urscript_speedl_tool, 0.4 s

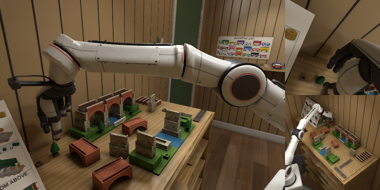R -290 309 533, -1 100 1, -66 -1 75, 40, tips 21 36 177, 34 97 178, 9 97 178, -14 57 94, -30 55 84. Base. Camera 417, 1 32 95, 100 -2 0

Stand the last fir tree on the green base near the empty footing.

speedl(in_tool([0.001, 0.000, 0.019, 0.00, -0.04, -0.06]), a=5)
rq_move(182)
set_thumb([0.000, 0.000, 0.000])
set_index([0.000, 0.000, 0.000])
set_middle([0.000, 0.000, 0.000])
set_ring([0.000, 0.000, 0.000])
set_little([0.000, 0.000, 0.000])
set_base([0.000, 0.000, 0.000])
